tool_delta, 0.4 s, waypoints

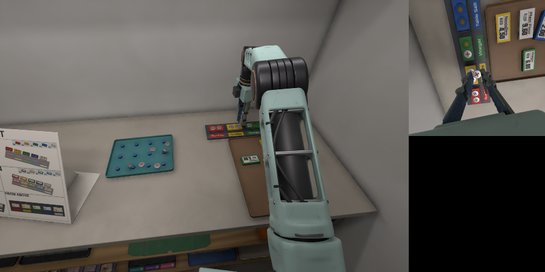R 165 556 669, 0 100 0, 23 0 -97, 23. Base. Camera 638, 0 70 71, 100 0 0

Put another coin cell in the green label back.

R578490518500500513494
